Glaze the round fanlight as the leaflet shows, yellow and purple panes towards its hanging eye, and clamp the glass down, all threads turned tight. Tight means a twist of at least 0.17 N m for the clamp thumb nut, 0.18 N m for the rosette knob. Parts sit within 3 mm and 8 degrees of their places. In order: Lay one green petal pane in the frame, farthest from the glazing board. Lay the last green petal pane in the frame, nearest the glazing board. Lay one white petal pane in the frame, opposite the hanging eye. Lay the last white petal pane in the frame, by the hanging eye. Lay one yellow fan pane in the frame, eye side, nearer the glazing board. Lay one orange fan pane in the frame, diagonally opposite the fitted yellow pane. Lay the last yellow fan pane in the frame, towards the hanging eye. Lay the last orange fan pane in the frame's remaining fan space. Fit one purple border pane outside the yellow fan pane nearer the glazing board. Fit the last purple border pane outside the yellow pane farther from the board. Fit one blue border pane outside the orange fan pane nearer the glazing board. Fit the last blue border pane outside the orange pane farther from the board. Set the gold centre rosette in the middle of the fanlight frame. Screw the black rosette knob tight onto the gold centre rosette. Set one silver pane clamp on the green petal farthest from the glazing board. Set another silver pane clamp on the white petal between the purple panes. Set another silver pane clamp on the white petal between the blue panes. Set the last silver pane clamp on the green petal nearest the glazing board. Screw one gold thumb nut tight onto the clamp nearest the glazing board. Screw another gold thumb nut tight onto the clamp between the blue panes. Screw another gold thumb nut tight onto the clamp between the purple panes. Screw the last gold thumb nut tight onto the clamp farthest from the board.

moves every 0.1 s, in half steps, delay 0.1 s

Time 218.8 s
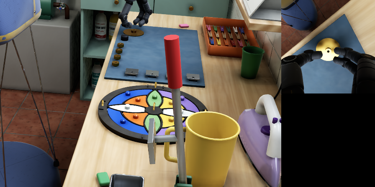C527 R508661716500600500569500572030t500473659i515525660m485526660e503531617

hold
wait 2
R499500498
hold
R498500501
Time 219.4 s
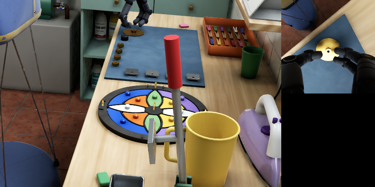C527 R508661715500600500569500572030t500473659i515525660m485526660e503532616

hold
hold
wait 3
R498502501
R498508501
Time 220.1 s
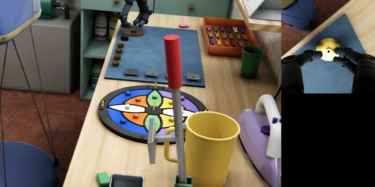C527 R508661715500600500569500572030t500473659i515525660m485526660e503532616

R499514503
R501518502
R501516502
R498514501
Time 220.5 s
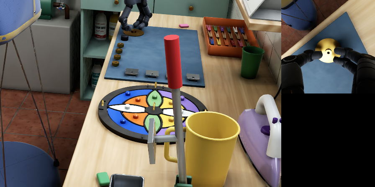C527 R509665715500600500569500572030t500473659i515525660m485526660e504534617

R498508501
R498504501
R499502503
Rt500504500i500496500m500496500
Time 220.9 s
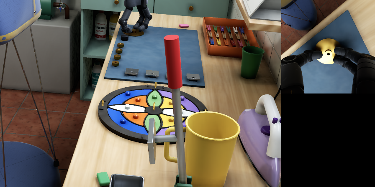C527 R509667715500600500569500572030t500473659i515525660m485526660e505536617

Rt500505500i500495500m500495500
Ri500495500m500495500
Rt500503500i500495500m500495500
Rt500503500i500495500m500495500
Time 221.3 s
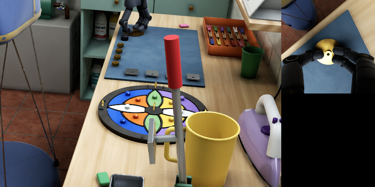C527 R509667715500600500569500572021t500477659i515521660m485521660e505536617

Ri500495500m500495500
Rt500503500i500495500m500495500
Rt500499500i500495500m500495500
Ri500495500m500495500
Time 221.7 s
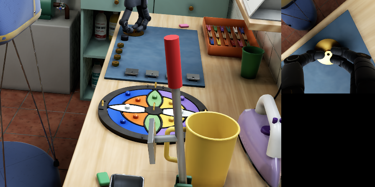C527 R509667715500600500569500572013t500480659i515515660m485515660e505536617

Ri500500499m500495500
Rm500495500
Rt500503499i500498499m500500499
Rt500506498i500496499m500499498
Rt500505498
Ri500497499m500499499
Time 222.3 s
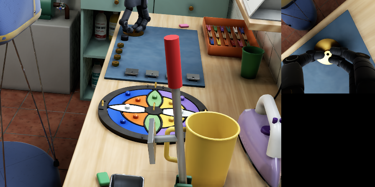C527 R509667715500600500569500572010t500480659i515513660m485511660e505536617

hold
Rt500504498i500496498m500498499
hold
Rt500505498i500495498m500497499
R498498501t500503499i500496499m500498500
R498496501
R498492501
R499480503e496484500
R498466501t500504499i500496498m500498499
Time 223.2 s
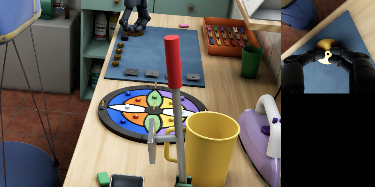C527 R509666715500600500569500572008t500481658i515513661m485511660e505536617

R499454487i500495498m500497499
R501450469t500505498
R506458436t500506497i500494497m500496498e483470433
R508472406i500493497m500495498e480476408
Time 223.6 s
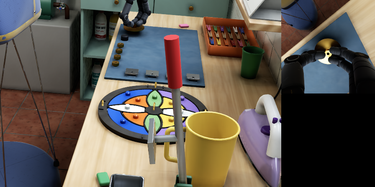C527 R509658712500600500569500572008t500481659i515512661m485511660e502529613

R509482384t500507497e477486390
R510486372e472490379
R510490371e466492381
R511490374e462492386
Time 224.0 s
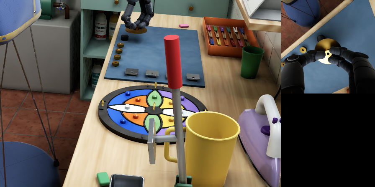C527 R511654689500600501569499572007t500481659i515512662m485511661e497525590

R512490376e456494388
R509490375e451494391
R510488372e444496391
R510488372e441500393
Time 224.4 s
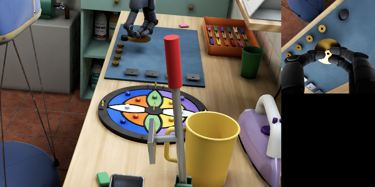C527 R514653662500600501569499572007t500482659i515512662m485511661e488523565

R511490374e438500403
R510494372e436502406
R510496372e435508409
R510500372e432512412
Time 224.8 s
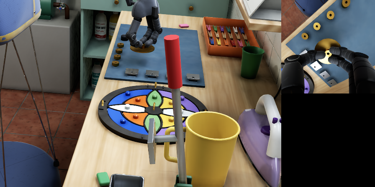C527 R516651634500600501569499572007t500482659i515512662m485511661e474523543

R510504372e433514420
R512504372e433516425
R513502373e433516429
R509504375e434518437
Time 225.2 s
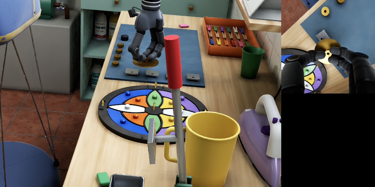C527 R519653606500600501569499572007t500482659i515512662m485511661e459525525

R510504372e436518441
R511504374e441522448
R511504374e444518453
R510504377e446518459
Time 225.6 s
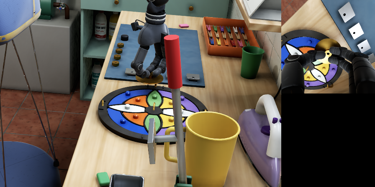C527 R522654578500600501569500572007t500482659i515512662m485511661e445529512

R510504386e454518466
R508508402e466518474
R506508436e482514484
R502506466
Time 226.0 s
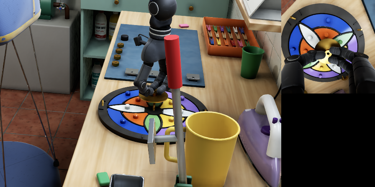C527 R524656553500600501569499572007t500482659i515512662m485511661e435532504

R500502491
hold
hold
hold
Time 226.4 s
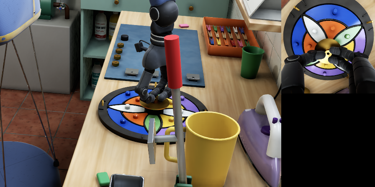C527 R525658548500600500569500572007t500482659i515512662m485511661e434533503

hold
hold
R500494504
hold
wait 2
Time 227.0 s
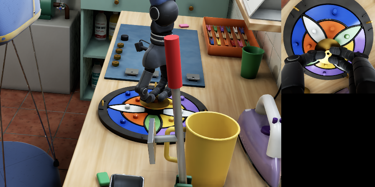C527 R525658549500600500569500572007t500482659i515512662m485511661e434533503

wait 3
R497496503
R497498503
R499500503
R499502503
R499502503
R499500503
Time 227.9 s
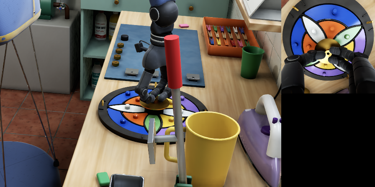C527 R525659549500600500569500572007t500482659i515512662m485511661e434534503

R499498503
hold
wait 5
R499498503
R499504503
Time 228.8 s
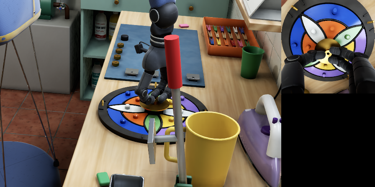C527 R525659549500600500569500572007t500482659i515512662m485511661e434534503

R497510503
R497514503e500526491
R499514503e501536488
R498514501e502534490
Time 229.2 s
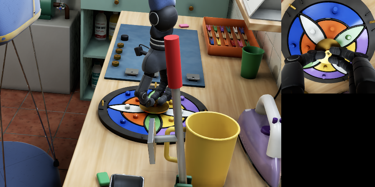C527 R525662549500600500569500572007t500481659i515512662m485511661e435536503

R499508503
R497504503
hold
hold
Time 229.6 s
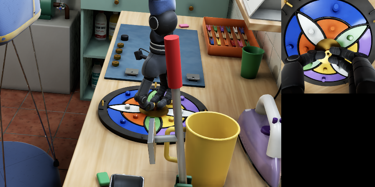C527 R525664549500600500569500572007t500481659i515512662m485511661e435540502

R498500501t500506496i500494496m500496497
Rt500501498i500501497m500503498
Rt500495499i500509498m500510499
Rt500493500i500510499m500511499
R499496503t500493501i500511500m500512501
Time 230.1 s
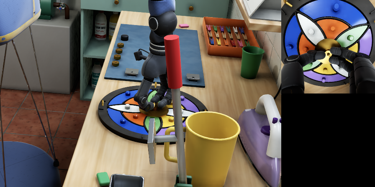C527 R525665549500600500569500572013t500480658i515516660m485515659e435541502

Ri500506500m500506500
Rt500499500i500502500
hold
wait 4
R499488503t500494500i500506500m500506500
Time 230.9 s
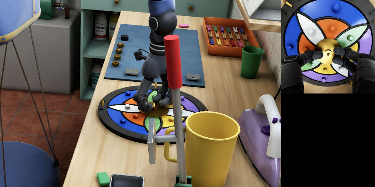C527 R525665549500600500569500572026t500475659i515524660m485523660e435541502

R499476503
R497460508499496498500
R496450520499492498500
R492454545500478500500e508476512
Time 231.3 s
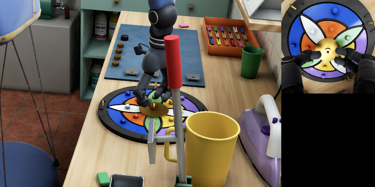C527 R524659550501600500568499574037t500469659i515529660m485529660e434539501

R487464574501462502500e523472522
R483478602501448502500e535474528
R479486619500440500500e544478535
R477488624500436500500e551478541
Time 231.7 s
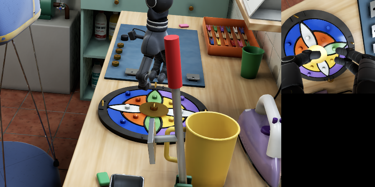C527 R522653567500600500543500590038t500469659i515529660m485529660e437533506

R476486627500434500500e553476544
R477488629503434501500e558478551
R476490627503436501500e558478555
R478488626503436501500
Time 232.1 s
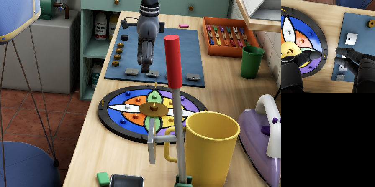C527 R517651593500600500496500600038t500469659i515529660m485529660e449526516

R478488626502436499500
R478492626500436500500e564482570
R478496626501434502500e566482578
R478498626503436501500e561482582
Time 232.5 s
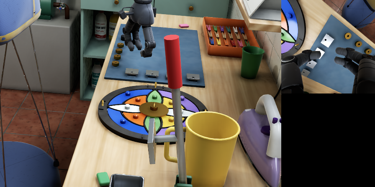C527 R512650620500600499450501587038t500469659i515529660m485529660e463521531

R477502624503436501500
R478506626503436501500
R477508624502436499500e559494596
R477506624502436499500
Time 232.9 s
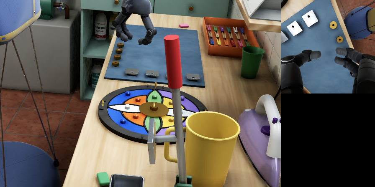C527 R508651647500600500416500554038t500469659i515529660m485529660e477517552

R476504627502436499500
R477506624503436501500e546500607
R479506624503436501500e540498613
R480508616502442499500e535502607
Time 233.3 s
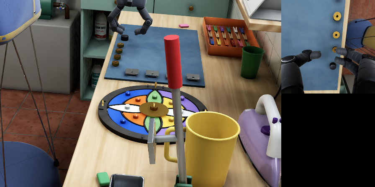C527 R503653673500600500400500508038t500469659i515529660m485529660e488515576

R479514604502448499500e530508596
R485522575502462499500
R490528546502476499500
R496526520
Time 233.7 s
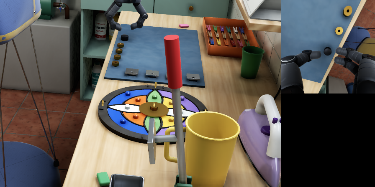C527 R500656691500600499403500476038t500469659i515529660m485529660e495516598

R499520507502498499500
hold
R498502501500500500500
hold
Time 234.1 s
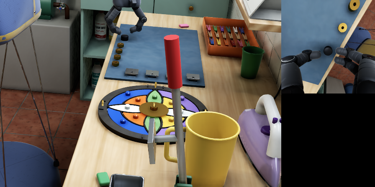C527 R500661693500600500404500472038t500469659i515529660m485529660e497519601

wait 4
R498500501
hold
hold
hold
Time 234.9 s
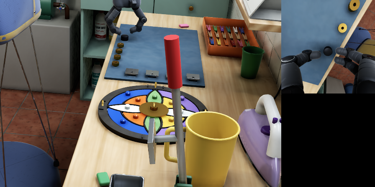C527 R500661693500600500404500472038t500469659i515529660m485529660e497519600

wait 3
R499502503
R499506503
R497514503
R497518503
R499518503
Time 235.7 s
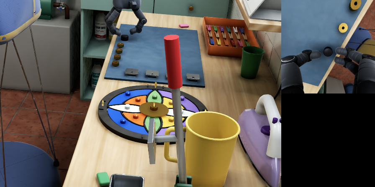C527 R500663693500600500404500472038t500469659i515529660m485529660e498521601

R499514503
R499508503
R499504503
hold
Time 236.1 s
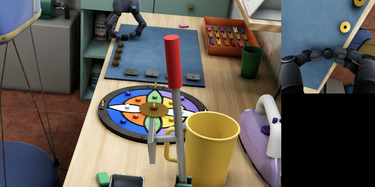C527 R500666694500600500404500472038t500469659i515529660m485529660e499523601

hold
Rt500506500i500496500m500496500
Rt500507500i500495500m500495500
hold
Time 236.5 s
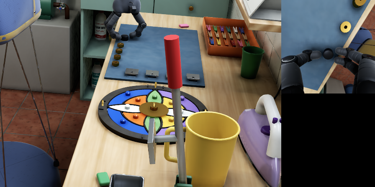C527 R500667694500600500404500472034t500471659i515528660m485528660e499524602

Ri500495500m500495500
Ri500495500m500495500
Rt500501500i500495500
Rt500503500i500495500m500495500
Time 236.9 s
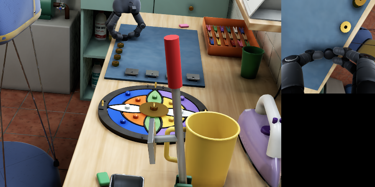C527 R500667694500600500404500472024t500476659i515522660m485522660e499524601

Rt500499500i500495500m500500501
Rt500500499i500499500m500499500
Rt500502498i500499499m500498499
Rt500505497i500498498m500496498
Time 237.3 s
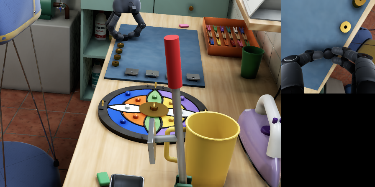C527 R500666694500600500404500472022t500475659i515519660m485521660e499523601

Rt500504498m500498498
Rt500505499i500496499m500497499
Rt500504499m500497499
hold
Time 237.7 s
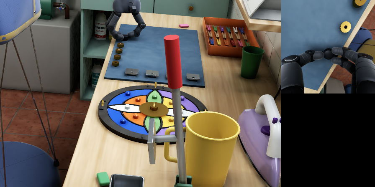C527 R500667694500600500404500472020t500477658i515519660m485520660e499524601

Rt500504499m500496499
Rt500505498i500496498
hold
R499496503i500495498m500495499
R499492503
R499480503
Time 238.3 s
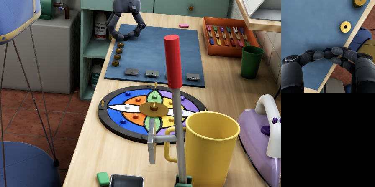C527 R500666694500600500404500472019t500477658i515519660m485519660e499523601

R498466501t500506498m500496498e488476492
R499452492500498500500e481466482
R502448479500492500500e477462469
R508456450500482500500m500495498
